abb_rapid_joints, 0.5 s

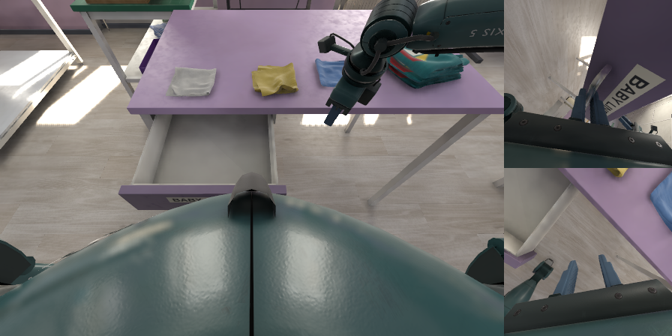R joints 113 45 -120 110 -90 67 8, 478 -198 902, 22 0 -98, 80 -58 18, 40. L joints 25 64 -103 122 -73 -45 40, 287 142 710, 74 -55 -38, 46 0 89, 10. Torso joints 334. Base. Head 0 57. Camera 99 0 1248, 54 0 -84, 0 -100 0
T_ROB_R: MoveAbsJ [112.9,44.7,-119.5,109.7,-90.3,66.7,8.3], vmax, fine, tool0;
T_ROB_R: g_MoveTo 39.8;
T_ROB_L: MoveAbsJ [25.4,63.9,-102.6,122.0,-73.1,-44.8,40.3], vmax, fine, tool0;
T_ROB_L: g_MoveTo 9.7;
Set_torso [334.1];
Set_base [0.0,0.0,0.0];
Set_head [-0.1,57.2];

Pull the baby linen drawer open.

T_ROB_L: MoveAbsJ [25.3,63.9,-102.6,122.1,-73.2,-44.9,40.2], vmax, fine, tool0;
T_ROB_L: g_MoveTo 29.7;
Set_base [0.3,0.0,0.0];
